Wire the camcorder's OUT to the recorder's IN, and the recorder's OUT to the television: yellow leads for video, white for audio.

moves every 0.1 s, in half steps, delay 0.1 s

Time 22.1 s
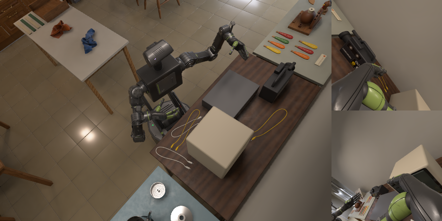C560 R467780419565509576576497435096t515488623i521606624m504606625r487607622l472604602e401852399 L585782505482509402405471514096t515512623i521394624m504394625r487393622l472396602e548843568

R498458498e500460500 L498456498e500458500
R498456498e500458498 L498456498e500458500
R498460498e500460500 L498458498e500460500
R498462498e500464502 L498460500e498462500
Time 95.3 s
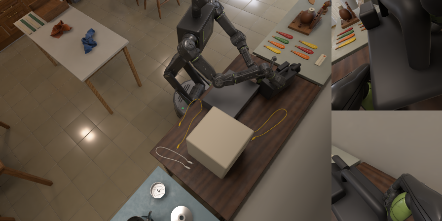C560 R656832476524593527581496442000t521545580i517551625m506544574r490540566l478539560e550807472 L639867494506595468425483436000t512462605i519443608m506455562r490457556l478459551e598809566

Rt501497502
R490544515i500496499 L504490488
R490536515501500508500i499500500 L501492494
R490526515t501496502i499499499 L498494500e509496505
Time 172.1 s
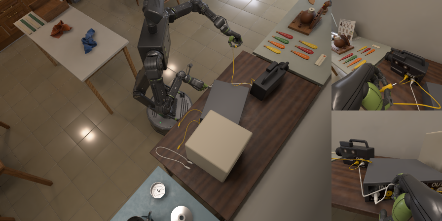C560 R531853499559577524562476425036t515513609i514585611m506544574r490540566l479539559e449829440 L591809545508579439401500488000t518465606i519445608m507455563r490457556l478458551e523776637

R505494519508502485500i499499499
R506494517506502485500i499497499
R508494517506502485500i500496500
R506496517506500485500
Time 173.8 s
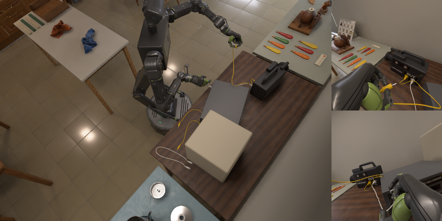C560 R539849510584544532549466420034t515513609i515581610m506544574r490540566l479539559e449834449 L591809545508579439401500488000t518465606i519445608m507455563r490457556l478458551e523776637

R496490501
R496490501
R496488501
R496488501
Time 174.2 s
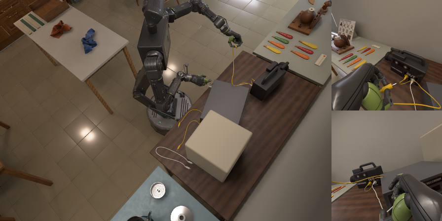C560 R538847511584544532549466420034t515513609i515581610m506544574r490540566l479539559e448834449 L591809545508579439401500488000t518465606i519445608m507455563r490457556l478458551e523776637

R496488501
R494488501
R494488501
R496488501
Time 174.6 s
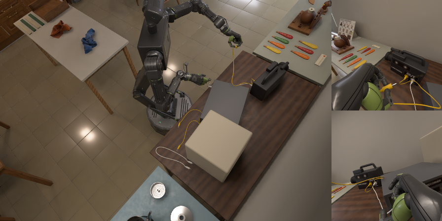C560 R537845511584544532549466420034t515513609i515581610m506544574r490540566l479539559e448834449 L591809545508579439401500488000t518465606i519445608m507455563r490457556l478458551e523776637

R496488501
R496488501
R496488501
R496488501
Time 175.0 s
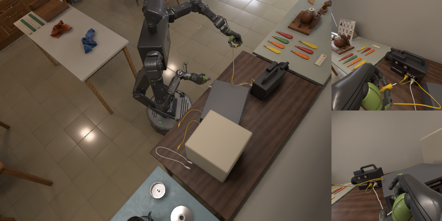C560 R537843511584544532549466420034t515513609i515581610m506544574r490540566l479539559e448834449 L591809545508579439401500488000t518465606i519445608m507455563r490457556l478458551e523776637

R496486501
R496488501
R496488501
R496488501e507498497
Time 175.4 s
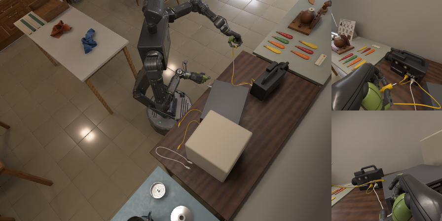C560 R536840512584544532549466420034t515513609i515581610m506544574r490540566l479539559e448834450 L591809545508579439401500488000t518465606i519445608m507455563r490457556l478458551e523776637

R496488501
R496488499
R494488501
R494488501
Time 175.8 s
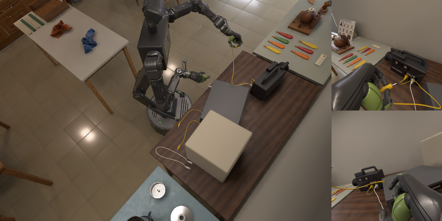C560 R536838512584544532549466420034t515513609i515581610m506544574r490540566l479539559e449834449 L591809545508579439401500488000t518465606i519445608m507455563r490457556l478458551e523776637

R496488501
R496492499
R498496500
R498498500
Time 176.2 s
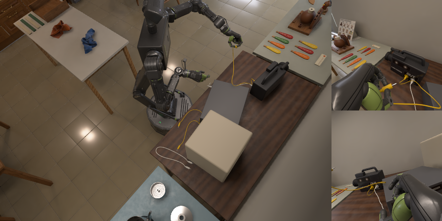C560 R535836513584544532549466420034t515513609i515581610m506544574r490540566l479539559e448834450 L591809545508579439401500488000t518465606i519445608m507455563r490457556l478458551e523776637

hold
Rt501502498i501497497
R492500487499496504500t501505497i501495497
R485502467497490510500t501505498i501495498
R479504448494484515500t501504499i501495500
R474506433493480521500t501505499i501495500e484432401
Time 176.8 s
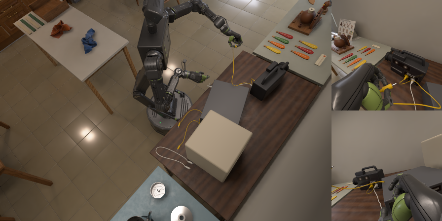C560 R533837508580549536555467423026t516518607i516575607m506544574r490540566l479539559e446829440 L591809545508579439401500488000t518465606i519445608m507455563r490457556l478458551e523776637

R470516429491476523500t501504500i501495500e485412395
R472530427486474524500i500495500e482400400
R480544442487478520500t500502500i500495500e486418431
R489550464490482515500i500495500
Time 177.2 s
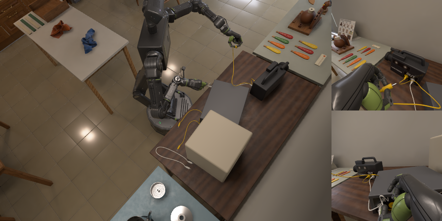C560 R527843493562565544573472438019t517522607i517569608m506544574r490540566l479539559e442810420 L591809545508579439401500488000t518465606i519445608m507455563r490457556l478458551e523776637

R497548479491486509500t500503500i500495500
R498536488493490505500t501504500i501495500
R497520493t501504500i501495500
Rt501504500i501495500
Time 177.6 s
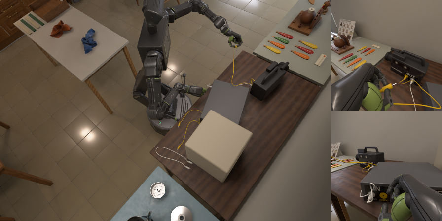C560 R526853489554571545580473446012t517526607i518563608m506544574r490540566l479539559e441806417 L591809545508579439401500487000t518465606i519445608m507455563r490457556l478458551e523776637

R498498500500500502500t500504500i500495500
Rt500504500i500495500
Rt500504500i501495500
Rt500504500i501495500
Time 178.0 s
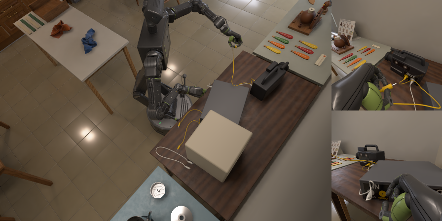C560 R526854488553572545580474446004t518531607i518557608m506544574r490540566l479539559e442806417 L591809545508579439401500488000t518465606i519445608m507455563r490457556l478458551e523776637

Rt500504500i501495500
R500498502t500504500
R499498504t500504500
Rt500504500
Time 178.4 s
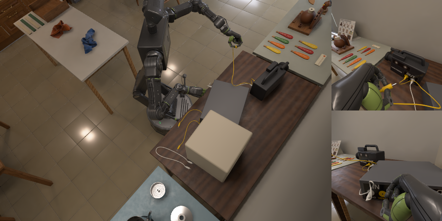C560 R526854489553572545580474446000t518536607i520552608m506544574r490540566l479539559e442806418 L591809545508579439401500488000t518465606i519445608m507455563r490457556l478458551e523776637

Rt500504500
Rt500505500
Rt500501499i500498499
R501502504t501508494i501491494m500500498r500500498l500500498
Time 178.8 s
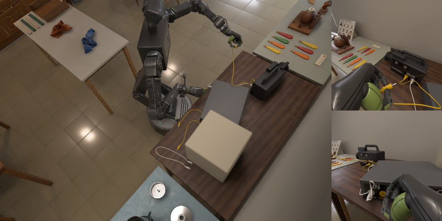C560 R526854489553572545580474446000t518540607i520552608m506544574r490540566l479539559e442806418 L591809545508579439401500488000t518465606i519445608m507455563r490457556l478458551e523776637

R510516518497498504500t500503497i500495497m500500497r500500497l501500497
R518526527495498507500t500502499i499498499m500500497r500500497
R519524525495498507500i499498499m500500497r500500497l500500498
R515518522495500507500t500502499i500499499m500500497l500500498
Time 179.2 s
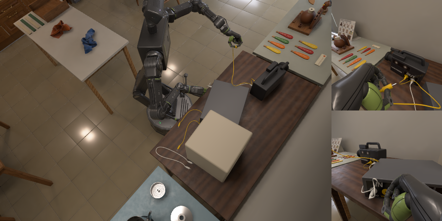C560 R529858493550574544582476448000t517540606i519550608m506544571r490540563l479539557e446812422 L591809545508579439401500487000t518465606i519445608m507455563r490457556l478458551e523776637

R511512520493500505500m500500497r500501498l500501498
R511506520493500505500t501501499l500501499
R511502522495500505500e528516516
R511500524495500505500
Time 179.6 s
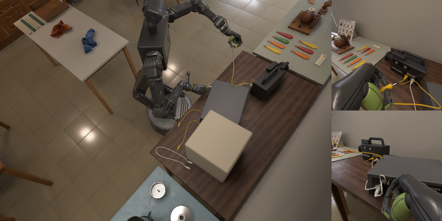C560 R532861497547578541583477449000t517539606i519551607m507544568r491541561l479540555e450816426 L591809545508579439401500488000t518465606i519445608m507455563r490457556l478458551e523776637

R511498522493500505500t500502499
R509496522493500505500t501509495i502492495m500500501
R509496524493500505500t503519487i504483487m500500501
R509496524495500503500t505527478i506477478m500500498r499501498l500500499
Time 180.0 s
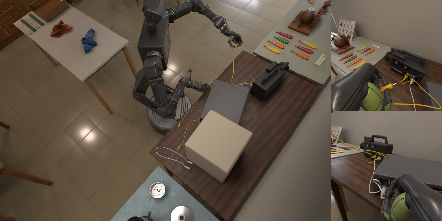C560 R534860502543582537584478450000t518540606i519550607m507544568r491541561l479540555e456820430 L591809545508579439401500487000t518465606i519445608m507455563r490457556l478458551e523776637

R509498524495502503500i506476478m500500497l500501498
R509498524m500500497r500501497
R511496524498500502500t505526478m500501497l500501498
R509496520498500502500t505526478r500501498
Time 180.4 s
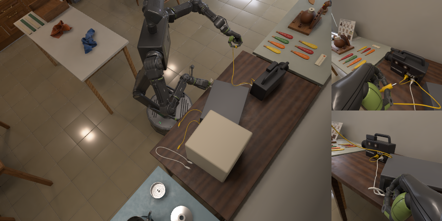C560 R537860507542584534584479450000t518541606i520550607m507544565r490542558l478541553e459824435 L591809545508579439401500487000t518465606i519445608m507455563r490457556l478458551e523776637

R502496510m500501498l500500498
R496496497t505526478l500500499
R485494480503498496500i506475477r500501499e487482476
R477490466507498493500e474472460
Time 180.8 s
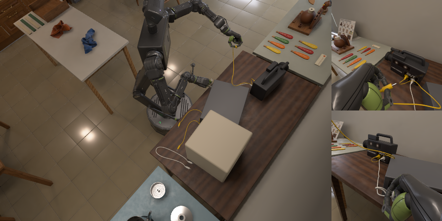C560 R537860508541584534584479450000t517542606i519551607m507545563r490543556l478542551e459823435 L591809545508579439401500488000t518465606i519445608m507455563r490457556l478458551e523776637

R473490462507498493500t505526477
R478492468505498495500
R488494484
hold
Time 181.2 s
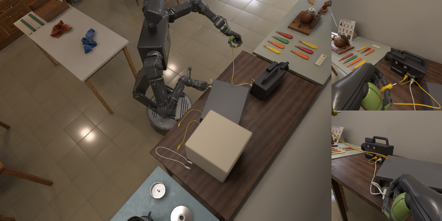C560 R532858501544581538584477451000t517542606i520551607m507545563r490543556l478542551e453818428 L591809545508579439401500488000t518465606i519445608m507455563r490457556l478458551e523776637

hold
Rt504520484i505481484
R498498500t503517487i504484487m500501498r499501498l500501498
Rt502513489i503488490m500501497
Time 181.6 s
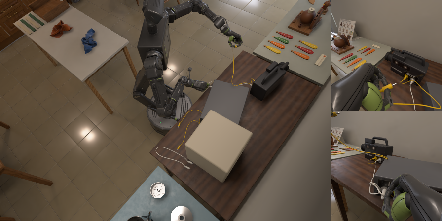C560 R533858501544581538584477451000t517542606i519551607m507545563r490543556l478542551e453818428 L591809545508579439401500488000t518465606i519445608m507455563r490457556l478458551e523776637

Rt502511491i503490492r500501498
Rt502509493i503492494m500501498r500501498l500501498
Rt501504496i502497497m500501498r500501498
Rt500499499i501502500l500501499
